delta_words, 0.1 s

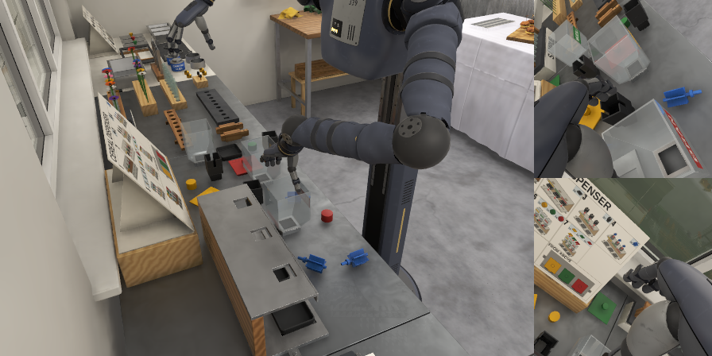R -237 360 1231, 0 100 0, -89 0 -46, 96, tips 15 -12 123, 21 106 124, 4 106 125, -13 107 122, -28 104 102. L 24 638 949, 1 100 0, 38 0 -92, 96, tips 15 26 115, 21 -120 116, 4 -119 117, -12 -120 113, -29 -117 93. Base. Camera 819, -3 56 83, 100 5 0

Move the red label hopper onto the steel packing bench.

R right 0 L down 4 tipaway 0t500499501i500501501m500500500r500502501l500501501 B500500500
